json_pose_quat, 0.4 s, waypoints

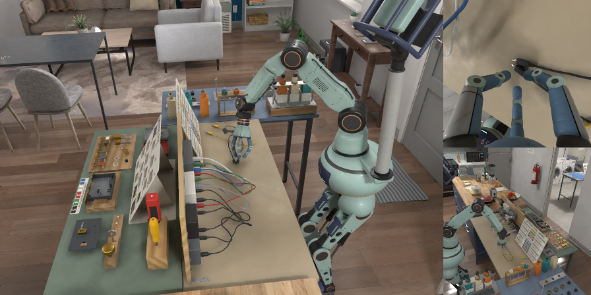R 463 -108 899, 17 44 -88, -30 -83 -47, 27, tips 0 -21 146, 18 11 147, -19 11 146. Base. Camera 701 1352 1965, -8 -82 -57, -99 11 -2
{"arm": {"position": [0.463, -0.108, 0.899], "rotation": [0.238, -0.956, 0.167, -0.046], "gripper": 0.027, "thumb": [0.000, -0.021, 0.146], "index": [0.018, 0.011, 0.147], "middle": [-0.019, 0.011, 0.146]}, "base": [0.000, 0.000, 0.000]}

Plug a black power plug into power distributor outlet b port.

{"arm": {"position": [0.464, -0.103, 0.880], "rotation": [0.237, -0.956, 0.168, -0.047]}}
